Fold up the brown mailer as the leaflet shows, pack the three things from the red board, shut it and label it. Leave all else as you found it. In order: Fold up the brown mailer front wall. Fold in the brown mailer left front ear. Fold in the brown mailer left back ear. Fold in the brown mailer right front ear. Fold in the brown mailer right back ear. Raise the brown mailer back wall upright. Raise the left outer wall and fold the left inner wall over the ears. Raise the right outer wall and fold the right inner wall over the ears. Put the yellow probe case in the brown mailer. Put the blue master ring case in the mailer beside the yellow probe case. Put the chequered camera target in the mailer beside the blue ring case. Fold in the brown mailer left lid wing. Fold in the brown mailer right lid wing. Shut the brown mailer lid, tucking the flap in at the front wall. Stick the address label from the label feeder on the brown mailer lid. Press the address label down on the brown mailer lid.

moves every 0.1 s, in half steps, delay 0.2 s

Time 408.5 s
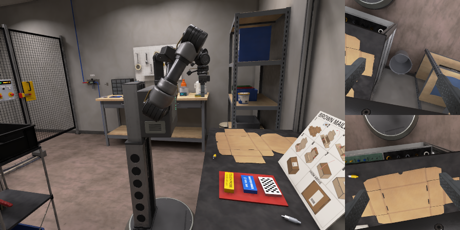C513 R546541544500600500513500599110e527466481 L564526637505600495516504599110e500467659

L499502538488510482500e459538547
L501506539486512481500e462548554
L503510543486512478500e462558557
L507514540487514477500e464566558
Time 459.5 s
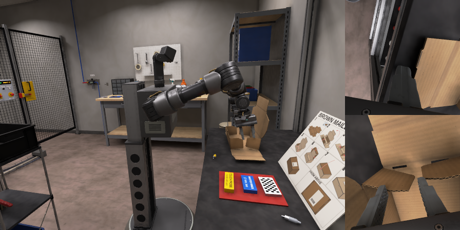C513 R605600502520598497404520517047e561509456 L620616597495595469484468407000e575534653

L497504472
L497490472499502502500
L497472476494502501500
L498464474490500501500e495482504
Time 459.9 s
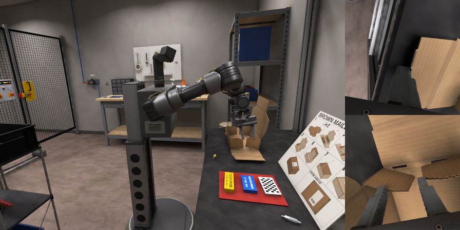C513 R605600502520598497403520517048e561509456 L619616594495595469484469406000e575534652

L497468472490500501500
L497470469494500501500
L498474467496500502500
R497524493499500504497 L497476465496500502500
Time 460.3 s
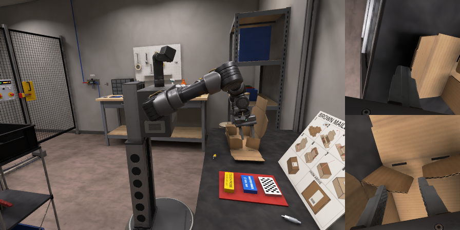C513 R604601503520598497403520517048e561509456 L618609590494593464483463408000e575531652

L497480462493500500500
L496490459492494487500
L498502460493488474500
R497522493498502506503 L497518472493486467500
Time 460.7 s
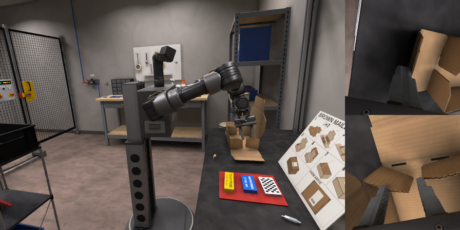C513 R604601503520598497404521516044e561509456 L617604583495592460484460410000e575529651

L499528480493486467500
L499508483501486469500
L499480480510488471500
R498522492 L497462472515492474500
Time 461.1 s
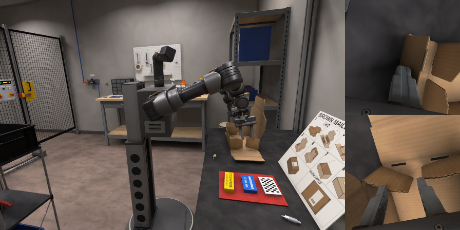C513 R604601503520598497403520517045e561509456 L616607578520588458484460410000e572534658

L496462466517496482522
L498468467516498491500
L498476470515500496540
L498482467511500498540e517464449
